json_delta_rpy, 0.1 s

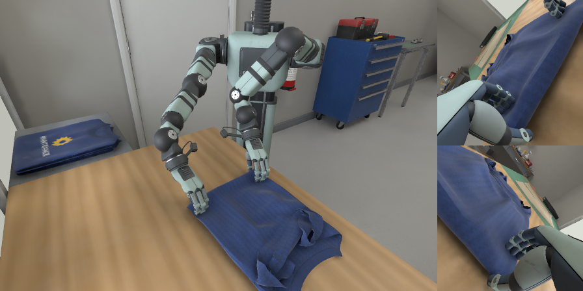R 713 -80 20, 9 13 -99, 60 78 16, 45, tips 13 10 105, 17 68 105, 3 68 105, -10 69 103. L 542 61 21, 14 8 -99, -84 -51 -16, 46, tips 13 -10 105, 18 -68 106, 3 -69 105, -10 -69 102. Base. Camera 1179 97 517, -83 -21 -52, -24 97 0

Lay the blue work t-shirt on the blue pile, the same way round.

{"right": {"position": {"x": -0.3, "y": 0.3, "z": -1.1}}, "left": {"position": {"x": 0.6, "y": 0.2, "z": -1.3}, "grip": 0.57}}
